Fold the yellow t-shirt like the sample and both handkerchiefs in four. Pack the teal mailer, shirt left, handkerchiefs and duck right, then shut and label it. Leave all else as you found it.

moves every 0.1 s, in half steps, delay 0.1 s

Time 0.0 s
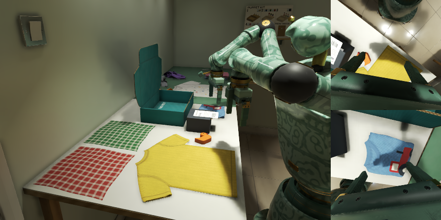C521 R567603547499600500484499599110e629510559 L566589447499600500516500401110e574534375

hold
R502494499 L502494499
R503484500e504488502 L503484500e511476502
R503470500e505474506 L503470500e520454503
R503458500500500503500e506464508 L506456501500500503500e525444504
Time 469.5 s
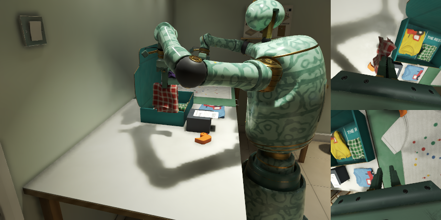C521 R553581613478595479521526594020e636542637 L500567491497599513523488596003e518536416

R501498502 L514500562506500501500
L515500564
R501500502 L515498564506500501495
L517498562
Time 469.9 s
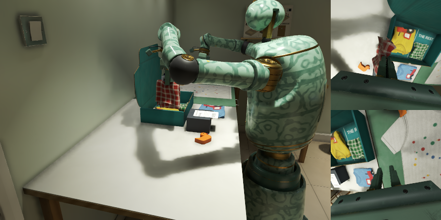C521 R553581614478595479521526594020e636542637 L503567505497599516523485596002e514536426

R503498500 L517500562506500501500
L515500564
L514498562504500499500
L514498562506500501500
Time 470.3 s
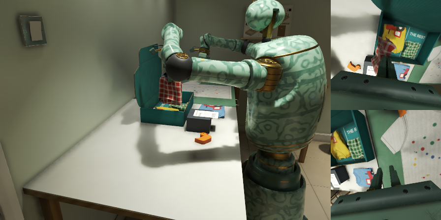C521 R553581614478595479521526594020e636542637 L506567516497598518523483596002e512537438

R503500500 L515498564
L517498562506500501500
L517498562
R500498500 L514500562
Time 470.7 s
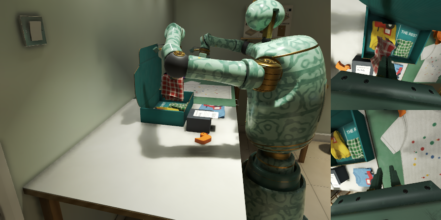C521 R554581614478595479521525594020e636542637 L509567531497598521524480595002e511537449

L515506569503500500500
L517514572
L518522574
L516528571
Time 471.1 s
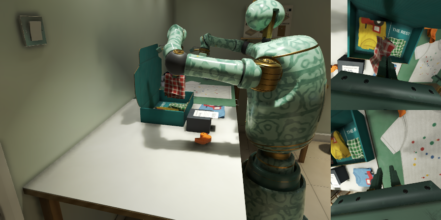C521 R554581614478595479521525594020e636542637 L512570545497598522523480595002e512537463

L513536558
L510540543
R502498499 L506544525
L504546512
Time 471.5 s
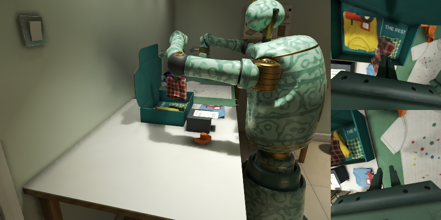C521 R554581614478595479521526594020e636542637 L514580555497598522524480595002e514542472

L504544505
L501540502
L500528500
L502516499
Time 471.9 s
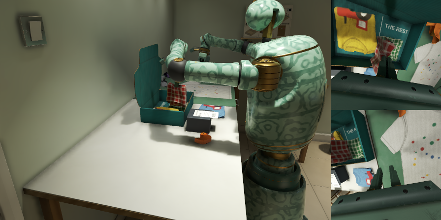C521 R554581614478595479521526594020e636542637 L514587556496597522524479595002e514547472

hold
L502502499
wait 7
L500498497
L500498493
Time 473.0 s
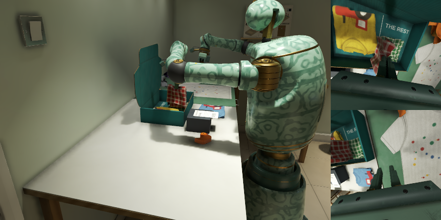C521 R554581614478595479521526594020e636542637 L515588555496597522524479595002e514548472

L498500491
L499500488
L499502488
L498502491500502500500e498512491
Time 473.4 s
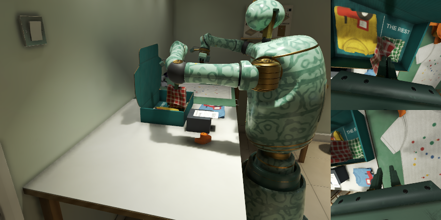C521 R554581614478595479521526594020e636542637 L514588554496597522524479595002e513548470

L499506496
L502510499
L501514502
L502514503
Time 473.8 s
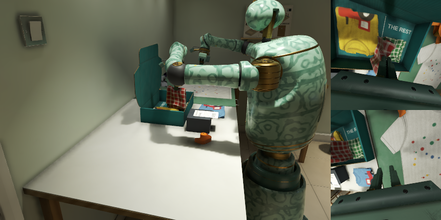C521 R554581614478595479521526594020e636542637 L514590553497598522525480595002e513551470

L503514508498500501500
L504514515
L506514521497498502500
L507514522
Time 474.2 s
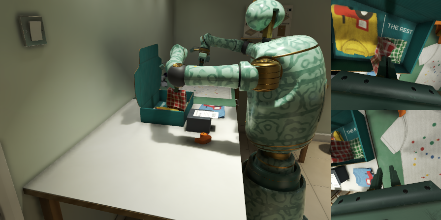C521 R554581614478595479521525594020e636542637 L514594556496598520524481595002e514552473

L507514522496500501500
L507518522496500501500
L507518522496500501500
L506520521497500502500
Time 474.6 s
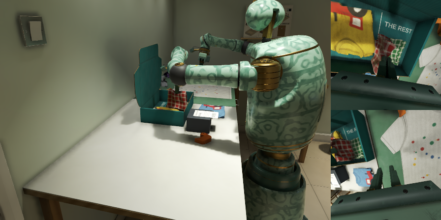C521 R554581614478595479521525594020e636542637 L516597560495598517524484596002e517552479

L506520521497500502500
L506520521497500502500
L506520521496500501500
L507520520496500501500
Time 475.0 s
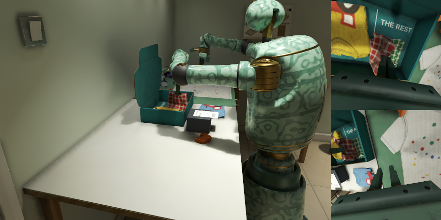C521 R554581614478595479521525594020e636542637 L517602565494599514524488596002e520553485

L507522520
L506522521498500501500
L506520521497500500500
L504520519
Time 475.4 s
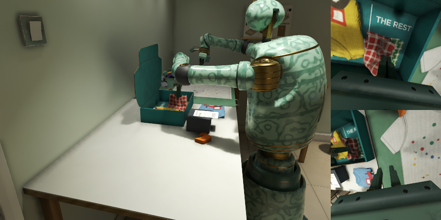C521 R554581614478595479521525594020e636542637 L518607569494599512525490596002e523555491

L506522518
L506522518498500501500
L504520519497500500500
L506518521
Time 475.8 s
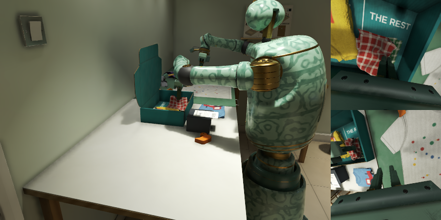C521 R554581614478595479521525594020e636542637 L519612574495599509524492597002e527557496

L506518518497500500500
L505518516
L505516516
L505514516500500500500
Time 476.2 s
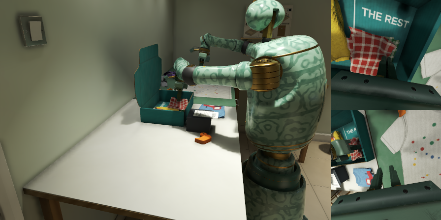C521 R554581614478595479521525594020e636542637 L520616577495600508524494597002e532558501

L504512515499500498500
L504510512
L504506509
L502504506
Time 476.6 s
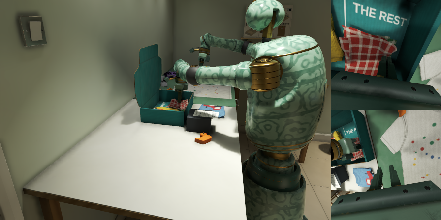C521 R554581614478595479521526594020e636542637 L521618580496600507524494597002e536559505

L501502504
hold
hold
hold
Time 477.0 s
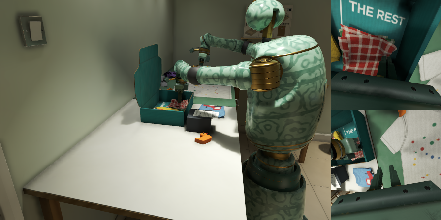C521 R554581614478595479521526594020e636542637 L521619581496600507524494597002e537559506

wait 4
L502500499500500500514
L502498499500498500505
L502498499502498499504
hold
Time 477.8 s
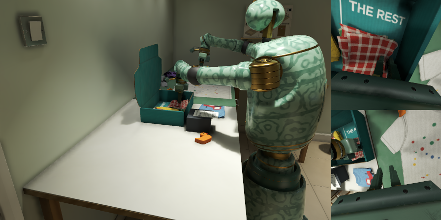C521 R554581614478595479521526594020e636542637 L521619581496600507524494597005e536559506

L500496500503500498500
L500490500504500499500
L500486500506500498500
L501478502506500498500
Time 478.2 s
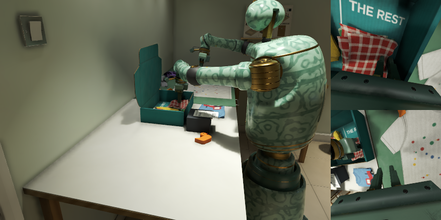C521 R554581614478595479521526594020e636542637 L521617581497599510524491597012e534559504

L502470499506500498503
L502460496506500498500
L500454493506500498500
L499454488504504499500
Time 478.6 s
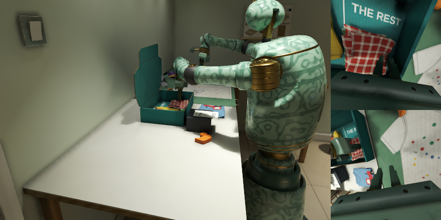C521 R554581614478595479521526594020e636542637 L521611581498599514523486596015e531556500

L498456484503506500503
L498460477500508500500
L497464470499508498500
L499470468499508498500
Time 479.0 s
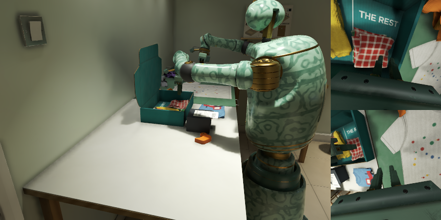C521 R554581614478595479521526594020e636542637 L520602577499599516528485595018e526552495

L500476473500506500500
L500484480500504500500
L499490488
L501494494
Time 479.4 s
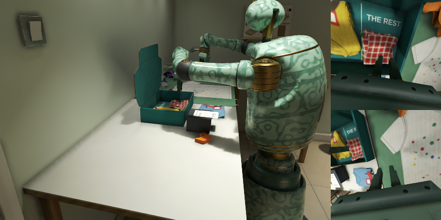C521 R554581614478595479521526594020e636542637 L520598572500599516531485594018e523550491

hold
hold
hold
L501498494500504500503
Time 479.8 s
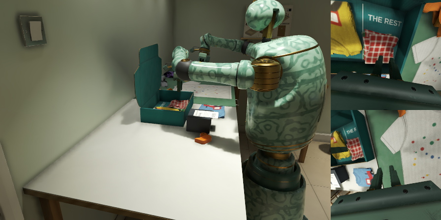C521 R554581614478595479521526594020e636542637 L520597572500599516531485594018e523550491

L502496489501506502504
L502492479500508503500
L503488468501512504500
L504482455501518504500e476500455
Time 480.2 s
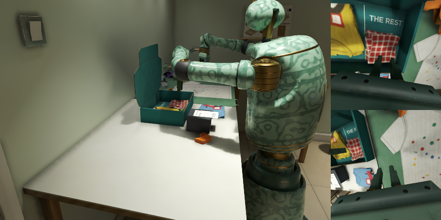C521 R554581614478595479521526594020e636542637 L520596568499599516537485592022e520549486

L505480446502522506505
L504480439500526507500
L505480434500528507500
L507480432500530507500
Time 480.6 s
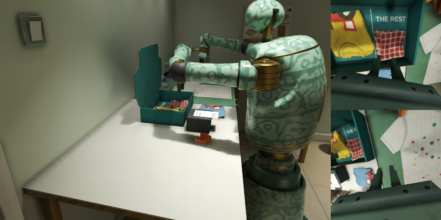C521 R554581614478595479521526594020e636542637 L521592556497598518554486583027e514548474

L507480432500530507505
L505484434500528507500
L506486435502528506503
L508486434502530506500
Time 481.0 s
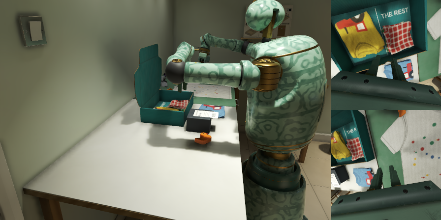C521 R554581614478595479521526594020e636542637 L522588542495598520571489570035e511546460

L508488434502530509503
L509490436502528509500
L509494438500528507500
L509496438500530507500
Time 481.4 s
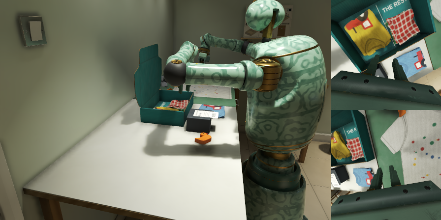C521 R554581614478595479521526594020e636542637 L524586527494597523586493551038e510544446

L509496438502532506504
L510498437505532504500
L511500439507534502500
L511502439507536500500
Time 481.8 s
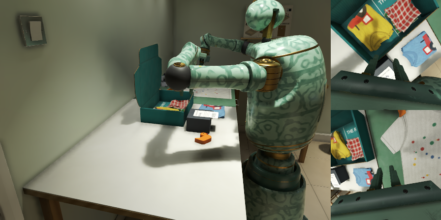C521 R554581614478595479521526594020e636542637 L526586514497596529596495528042e512545430

L511504439507536500504
L511504439508536501500
L511506439508536501500
L513508440509536498500
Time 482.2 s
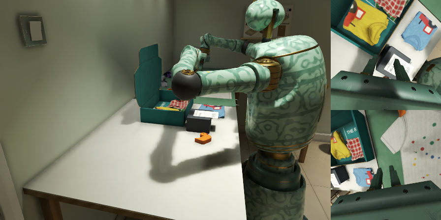C521 R554581614478595479521526594020e636542637 L527587503504594534600495505046e519548413

L511508442509534498504
L512510443508534501500
L514512442508536501500
L513512445508536501500
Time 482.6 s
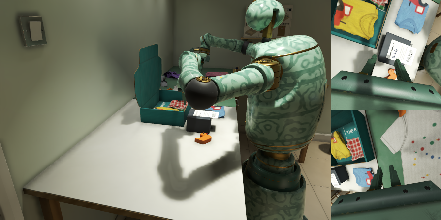C521 R554581614478595479521526594020e636542637 L530590490512592538598496479050e529549398

L515512446508536501504
L516512451508536501500
L517514452507536500500
L516516455507536500500
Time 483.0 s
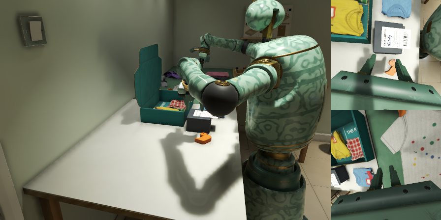C521 R554581614478595479521526594020e636542637 L533592480522590539589499454054e539549388

L518520457507534500503
L517528460506532498500
L518538461503528498500
L519548466503526498500
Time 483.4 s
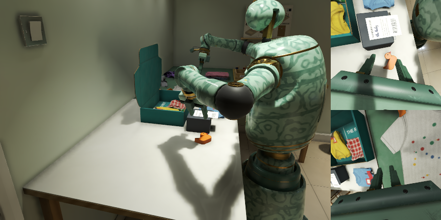C521 R554581614478595479521526594020e636542637 L537600470532588536574500433057e545548383

L518550471502524499500
L516546478502518499500
L511536484502514499500
L507524490500510500500
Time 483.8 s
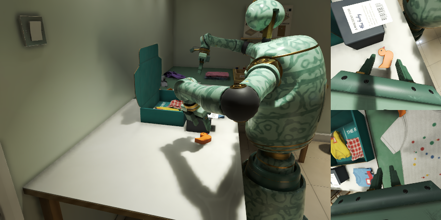C521 R554581614478595479521526594020e636542637 L540609466538587533565501424057e547549382

L505514494500506500500
L505506496
hold
hold
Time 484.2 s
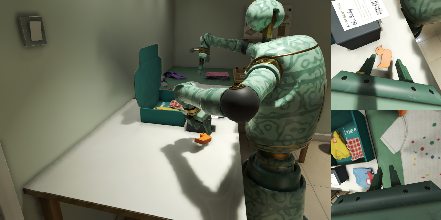C521 R554581614478595479521526594020e636542637 L540611465538587532563501423057e548550382

hold
L502502499
L502508496
L502516493500502500500
L502522493
L504524495
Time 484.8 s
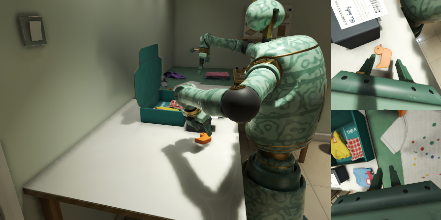C521 R554581614478595479521526594020e636542637 L541613464539587532563500422057e548550382

L505526496
L504528499499500498500
L504526502
L502520503
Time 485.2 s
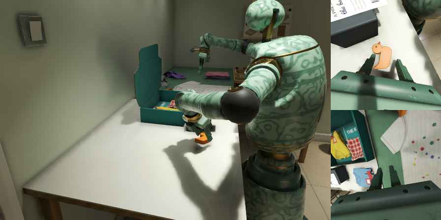C521 R554581614478595479521526594020e636542637 L541620464540586531563499422057e547551383

L502512503
hold
hold
L502500499
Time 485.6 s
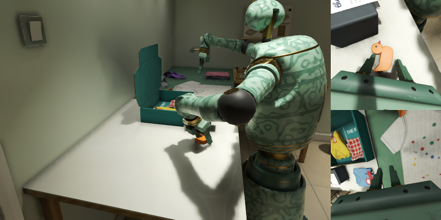C521 R554581614478595479521526594020e636542637 L542621464539586531563500422057e546552383

hold
L502500499500500500485
L500498500501500502500
L500498500500500503485
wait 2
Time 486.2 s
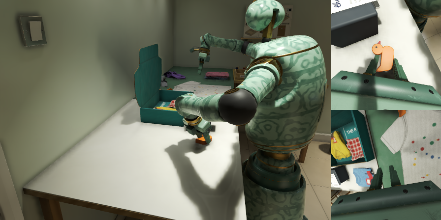C521 R554581614478595479521526594020e636542637 L542621464538587531563500422038e546552383

hold
L500500500500500500490
L500500500500500500490
L502500499500500500490
